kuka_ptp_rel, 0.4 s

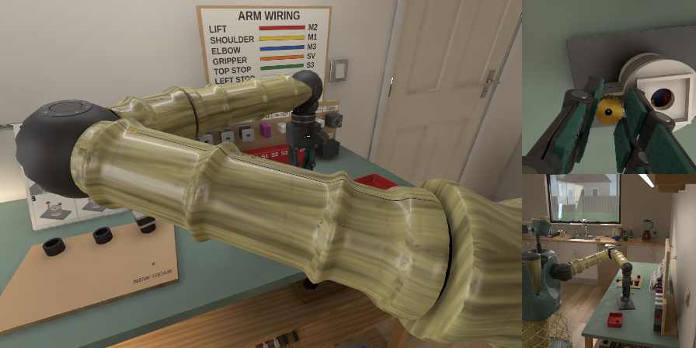R joints 100 27 -100 123 -100 90 118, 111 -753 928, 0 0 -100, 100 3 0, 23. Torso joints 527. Camera 365 -162 1263, -20 -86 -47, -97 24 -3

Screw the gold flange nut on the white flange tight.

PTP_REL {A1 0.28, A2 -0.15, A3 0.05, A4 0.00, A5 -0.21, A6 -0.25, A7 -2.50}
GRIP(14.5)
